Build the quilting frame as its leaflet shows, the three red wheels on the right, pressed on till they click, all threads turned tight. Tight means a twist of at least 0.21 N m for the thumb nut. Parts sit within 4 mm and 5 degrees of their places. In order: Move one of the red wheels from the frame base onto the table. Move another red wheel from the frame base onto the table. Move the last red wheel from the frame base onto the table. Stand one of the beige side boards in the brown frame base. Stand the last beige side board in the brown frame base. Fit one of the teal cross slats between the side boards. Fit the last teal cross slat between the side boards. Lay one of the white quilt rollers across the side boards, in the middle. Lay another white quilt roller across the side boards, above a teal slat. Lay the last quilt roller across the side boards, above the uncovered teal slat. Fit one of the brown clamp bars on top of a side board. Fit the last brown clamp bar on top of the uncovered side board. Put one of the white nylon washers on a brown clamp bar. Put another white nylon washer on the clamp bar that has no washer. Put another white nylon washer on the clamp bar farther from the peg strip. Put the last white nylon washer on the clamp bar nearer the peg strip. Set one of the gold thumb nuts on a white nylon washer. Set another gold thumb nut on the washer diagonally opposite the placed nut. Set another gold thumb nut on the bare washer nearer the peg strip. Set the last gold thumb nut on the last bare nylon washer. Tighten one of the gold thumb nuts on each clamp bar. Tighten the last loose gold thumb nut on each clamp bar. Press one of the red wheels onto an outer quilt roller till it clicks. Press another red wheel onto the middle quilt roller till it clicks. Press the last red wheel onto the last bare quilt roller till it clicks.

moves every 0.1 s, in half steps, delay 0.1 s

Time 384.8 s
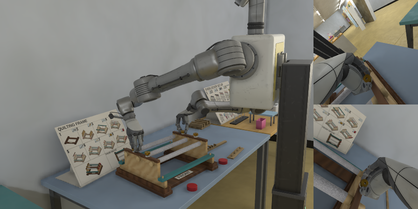C513 R535640684499600498434501575020t516532634i526567635m506569635r489547560e640601674 L467640617501600501449499586020t515468634i525433636m506432635r489453560e489556568

Rt500513497 Lt498487496
Rt500513497 L504496498t498486496
Rt500513496 Lt498487496
Rt500513496 Lt497486496
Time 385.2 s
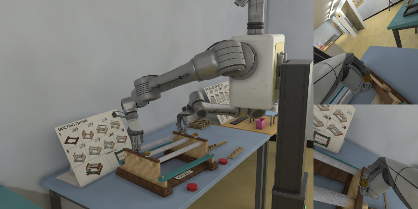C513 R535640684500600499446501584020t516532634i526567635m506569635r489547560e637605670 L468640617501600500461500592020t515468634i525433636m506432635r489453560e490556568

Rt500508498i499497499m500496499 Lt498491498i500505499m500504499
Rt500502500i500499500m500499500 L501498497501500502500t500498500i500501500m500501500
R502498499t500499500i500501500m500501500 L504498498501498502500t500501500i500499500m500499500
R502498499500498500500
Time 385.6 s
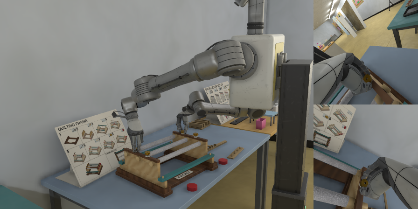C513 R535640684500600499445501584021t515532634i526567635m506569635r489547560e636605670 L468640617500600500461500592021t515469634i526432636m506432635r489453560e490556568

R502498499500490500500t500499500i500501500m500501500 L504498498500492500500t500501500i499499500m500499500
R502498499500472500500i500501500m500501500 L503498497500470500500t500501500m500499500
R501498497500448500500t500497500i500504500m500504500 L503498497500444500500t499503500i500497500m500496500
R501498497500422500500t500497500m500503500 L503498497500418500500i500496499e498502496
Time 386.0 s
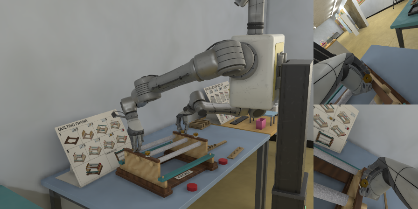C513 R535640684500600499438501578024t515530634i526569635m506570635r489547560e639603672 L468640617500600500452500588025t515470634i525430636m506430636r489453560e490557569

R502498499500404500500t500497500 L503498497500400500500
R502496499499396503500t500499500i500502500r500498504 L500496496502392499500i500497500r500501503
R500494496496396502500r500499506 L500498494502390499500i500499500r500501505e455510413
R502494495496396502500m500501500r500499506 L499498492502390499500r500501506
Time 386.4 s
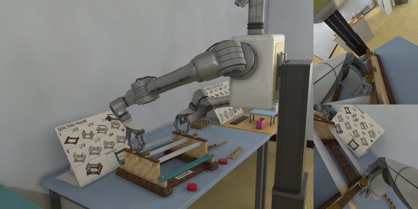C513 R535641684501600501403501526030t515527634i526573635m506573635r489546561e647586689 L468640618499600499408499539031t515473634i525426635m506427635r489453561e486558562

R501494497496398502500r500499506 L499496492502392499500m501499500r500501506
R503496503496404502500 L500496494504396498500r500501505e466514382
R502494506498410501500r500499503 L500496496504402498500r500502504
R502494504497408499500r500499502 L503498497504402498500
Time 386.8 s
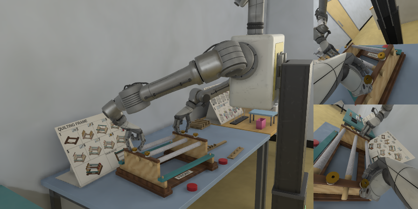C513 R535641684501600501411502455031t515527634i526574635m506574635r489544569e638558707 L468640617499600498407498463032t515473634i525426635m507426635r489455568e477560538

R501492497497402499500 L502498495503398501500
R500492494496402500500 L502500495503398501500r500500501
R500494494497406499500 L505498496504402500500e517540417
R498496494497408497500 L507498497504404500500
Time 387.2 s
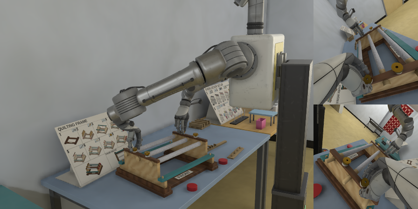C513 R535641685499600501459501409032t515527634i526574635m506574635r489543571e622552711 L467641617499600497455497411032t515473634i525426635m507426635r489456571e475561517

R498496496498404496500 L507498497505400502500e560604451
R498496496499408498500 L504498498503404503500
R501496497501424497500 L504498498503420503500
R501496497501446497500 L502498499502444504500
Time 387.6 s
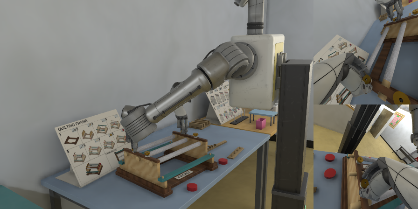C513 R535640684499600500516500401031t515527634i526574635m506574635r489543571e606555708 L468640617501600499515498401032t515473634i525426635m507426635r489456571e485579506

L504498498502472504500
R501498497501492497500
R501498497
hold
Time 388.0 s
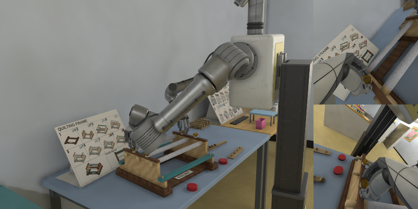C513 R535640684500600500546500411031t515527634i526574635m506574635r489543571e600556707 L468640617501600500547500412032t515473634i525426635m507426635r489456571e491587506

Rt501504500i500498500m500497500 Lt501497500i500503500m500504500
Rt501505500i500496500m500495500 Lt501495500i500504500m500505500
R501498497t501505500i500496500m500495500 Lt501495500i500504500m500505500
Rt501504500i500496500m500495500 Lt501496500i500505500m500506500
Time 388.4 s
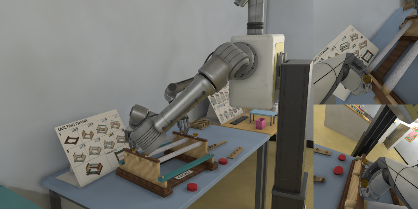C513 R535640684501600500546500411026t515530634i526572635m506572635r489543571e599556707 L468640617500600500546500411026t515471634i525428635m507429636r489456571e491587507

R501498497501502502500t500499500i500496500m501500500 L502498499500502500500t500501500i500505500m500503500
Ri500496500 Li500505500m500500499
Ri500495500m500500499 L501500497i500505500
R501498497500502500500t501512498i499496499m499493498r500500499 L501500497500502500500i500505500
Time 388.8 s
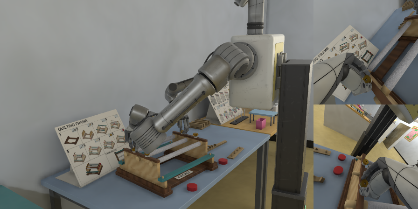C513 R535640684500600500546500411023t515530634i526568635m507571636r489543571e600556707 L468640617500600500545500411023t515471635i525434635m507431636r489456571e491587507

Rt502522494i498492497m499488496r500500497 Lt501489497i499504498m499506498r500500499
R499498498500502500500t502521493 L501498497500502500500t502481495i499507497m499510497r500500497
R499498498500512500500t502522492i498490496m500488495r500500497 L501498497500512500500t502482495
R501498497500532500500t502521492r500500497 L501496497501532502500t502481494i499508497m500509497r500500497
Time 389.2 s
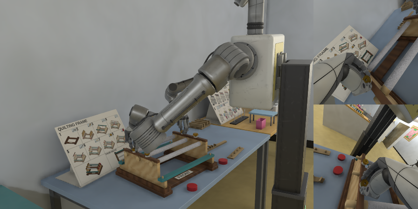C513 R535640684500600500545500410019t516533634i526566635m506569635r489543569e600556707 L468640617500600500544500410019t515469634i525436635m507432635r489456570e491587507

R501498497500556500500t502524491i498488495m500487494r500500497 L500498496501556502500t502478493i498510496m500510496r500500497
R501498497502578499500t502527490i497487495m499485494r500500497e559492512 L501498497500578500500t502475491i498511496m500512495r500500497
R501498497500592500500t503530488i497486495m499484493r500501497 L498498496499592498500t502472490i497512495m499513494r500500497
R502498499501596502500t503530488r500501497 L496498495499596498500t503469488i497514494m499515493r500499497e441398557
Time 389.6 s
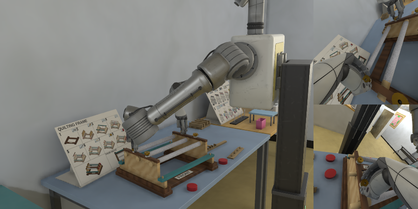C513 R535640684501600501510501400018t516533634i526566635m507569635r489543565e608556709 L468641617499600499509500400018t516468634i526436635m507433635r489456566e483575506

R500496500501590502500t503530488r500501497 L495496498501588497500t503469488i498514495r500499497
R500496500499574503500t502530488r500501498 L498496501501574497500t503469488i498514495m500514494r500499497
R500498500499554503500t502530488 L498496501501554497500t502469488
R499498498501530502500t502530488r500502499 L498496501502530499500t502470488r500499498
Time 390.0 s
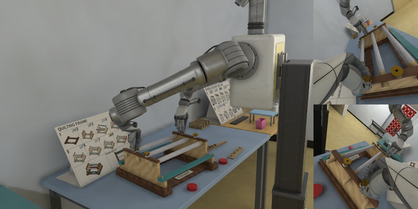C513 R535640684501600500451501413018t516533634i526566635m507569635r489545561e623553710 L468641616499600500451499413017t516468634i526436635m506433634r489455562e475561516

Rt502530488 Lt502470488
Rt502530488 Lt502470488r500499499
Rt502530488 Lt502470488
R500498500500506500500t502530488 L499496503500508500500t502470488
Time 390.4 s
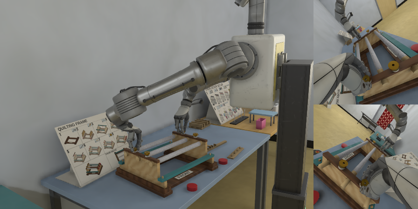C513 R535640684501600501440501420018t516533634i526566635m507568635r489547560e626552710 L468640616500600500440500420017t516467634i525435635m506433635r489454560e475561519

R500498500500520500500t502530488 L499496503500520500500t502470488
R500498500500534500500t502530488 L499496503500534500500t501470488
R500498500500550500500t502530488 L499496503500550500500t501470488
R498498501501556502500t502530488 L499496503501556502500t501470489
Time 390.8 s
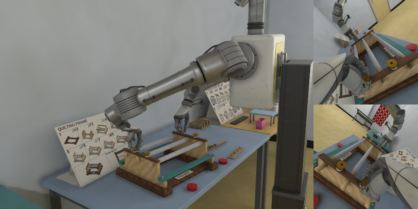C513 R535640684501600500431501428018t516533634i527566635m507569635r489547560e629552710 L468640616500600500431500427017t516467634i525435635m506433635r489454560e475561522

R498498501501548502500t502530488 L500496504501550502500t501471489
R500496500501536502500t502530488 L500496504500538500500t501471489
R497498499501520502500t502531488 Lt500472489m500518492
Rt502531488 L499496503500508500500t500473489
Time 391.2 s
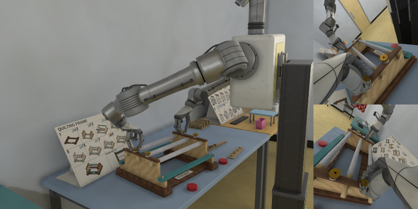C513 R535640683501600500412501453018t516533634i527566635m507569635r489547560e636555709 L468640616500600500412500453016t516466633i525437635m506431635r489454560e476561532

Rt502531488i497488496 Lt500473489m500519491
R497498503t502531488 Lt500473489i498513495
R497498503500500500500t501519494i498493498m500490496 Lt500483494i499508497m500512495
R497498503500496500500t500503499i500499499m500498499 L499496503500498500500t500497499i500501499m500502499e499492507
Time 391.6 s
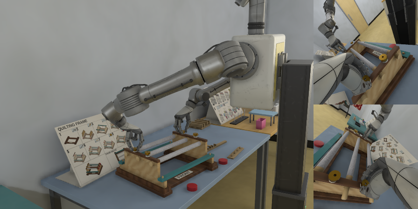C513 R535640683500600500410500456017t516533634i526565635m507569635r489547560e637556708 L468640616500600500411500455016t516466633i526437635m505431636r489454560e476561533

R498498505500494500500t500499500i500500499m500501500 L500496504500496500500t500501500i499499500m501500500
R497498503502494499500i500501500 L499496503501496502500t500501500i499499500m501500500
R499498503502494499500m500501500 L501498502501498502500i499500500m501500500
Rt500501500i499500500 Lt500500499i499500500m500499500
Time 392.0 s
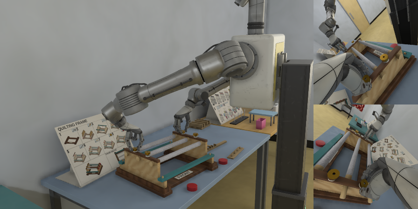C513 R534640684500600500412500453023t515530634i527567635m507569635r489547560e636555709 L468640616500600500412500452021t516468634i526434635m506429636r489454560e476560533

Rt500498499i499503499m500504500 L501498502500498500500t499503500i499497500m500496500
R501500497t499495499i499508499m500506500r500498504 Lt499507500i500490499m500493499r500502504
Ri499509500r500497507 Li499489500r500501506
Rt500497500i500505501r500497507 Lt499503501m501498500r500501507
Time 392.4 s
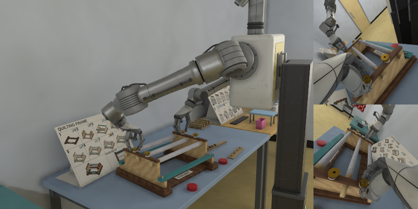C513 R535640684501600500412501452031t515527634i526573634m507575635r489545563e635554709 L468640617500600500413500451031t515473633i526428635m506423635r489455562e476560532

Rt500500501i500501501r500499506 Li500498501m501502500r500501506
Rr500500504 L502496495i501501500r500501505
Lr500501503
R502498495 Li500501500
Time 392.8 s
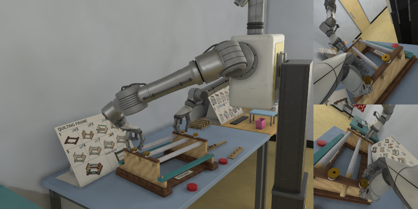C513 R535640684501600500412501452035t514525634i526576635m507576635r489543570e635554709 L468640617500600500413500451035t514475634i526424635m507424635r489456570e476560532

Rr500500501
hold
hold
R500480496 L503480497
R502462495 L504462494
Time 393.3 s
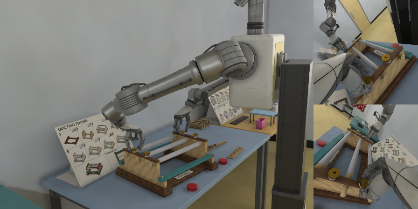C513 R535640684501600500412501452034t514526634i526576635m507576635r489544571e635554709 L468640617500600500413500451034t514475634i526424636m507424635r489457571e476560532

R507442491 L511452485
R516432482 L521460472
R530440468 L540478455
R547466452 L556494442e493496436
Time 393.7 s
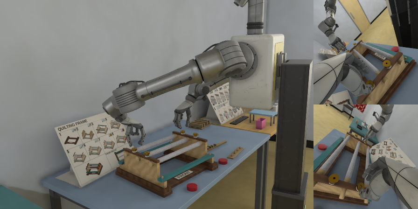C513 R536630682500600500412501452034t514526634i526576635m507576635r489544571e638548710 L470632615499600500413499451034t514475634i526424636m507424635r489457571e473556526

R559498439 L559490439e494492433
R561522433 L552482444e495488441
R549542445 L540504460
R532552463 L522532476
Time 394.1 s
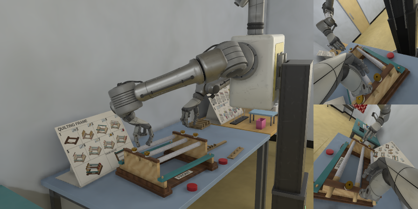C513 R547628672500600501412501452034t514526634i526576635m507576635r489544571e647547708 L481630603499600500413499451034t514474634i526424636m507424635r489457571e472554512

R516552480 L508548488
R505542491 L502546495
R501524497 L502526499
L503508497
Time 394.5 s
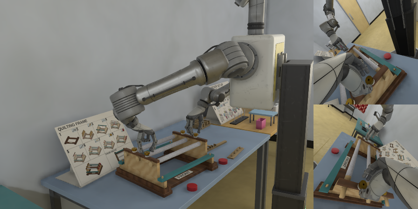C513 R551637667501600500412501452034t514526634i526576635m507576635r489544571e650556705 L484637600500600500413500451034t514474634i526424636m507424635r489457571e474559510

hold
hold
hold
hold
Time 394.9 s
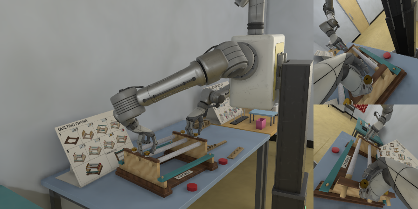C513 R551639667501600500412501452034t514526634i526576635m507576635r489544571e650556705 L484639600500600500413500451034t514474634i526424636m507424635r489457571e474559510

R499498498
R498498501
hold
hold
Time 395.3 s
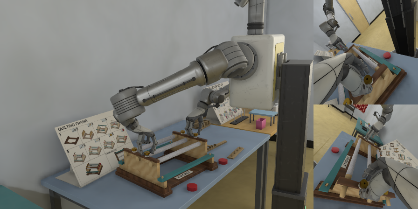C513 R551639667501600500412501452034t514526634i526576635m507576635r489544571e650556705 L484639600500600500413500451034t514474634i526424636m507424635r489457571e474559510

hold
R501498497500476500500t500503500i500499500m500499500 L501498497500478500500t500497500i500502500m500501500
R501500497500448500500t501507498i500497499m500497499r500500499 L501498497500452500500t501493498i500504499m500503499r500500499
R500498500500426500500t500502500i500499500m500499500r499500500 L498500496500430500500t500498500i500501500m500501500r500500501
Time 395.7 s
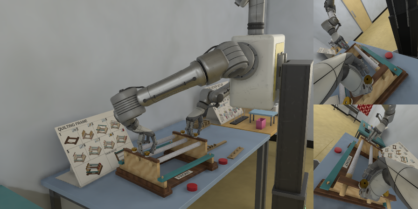C513 R551639667500600500418500442032t515527634i526575635m507576635r489544571e648554706 L484639600500600500418500442032t515473634i526425636m507425635r489457571e474559509

R499496498499414498500t500499500m500499500r499500500 L498502496501418502500t500501500r500500501
R499494498499404498500r500500501 L502500495503410501500
R500494494497394499500r501500500 L505498496503402501500
R501494493497390499500t500499500 L506496498503398501500
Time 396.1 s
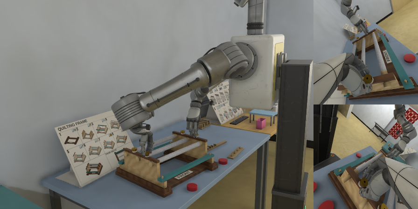C513 R551640668500600501469501405030t515528634i526575635m507574635r489544572e630543712 L484639600500600499465499406031t515472634i526426636m507426635r489457572e477562496

R500494496499390498500 L506498498503398501500e594626465
R501496497500390496500 L504500498503398501500
R499498498500388496500 L501502497502396504500
R499498498501390497500e402512482 L499500498500396504500
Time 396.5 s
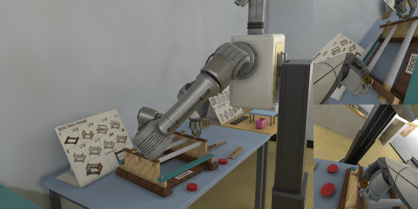C513 R551639667499600500545500411031t515527634i526575635m507574635r490544571e612547711 L484639600501600499536499407031t515473634i526426636m507426635r489457572e494585488

R499498498501390497500 L502500499499396503500
R501498497501390497500 L502500499499396503500
R501498497502390499500 L504500498499396503500e577564598
R501498497502404499500 L504498498497410503500
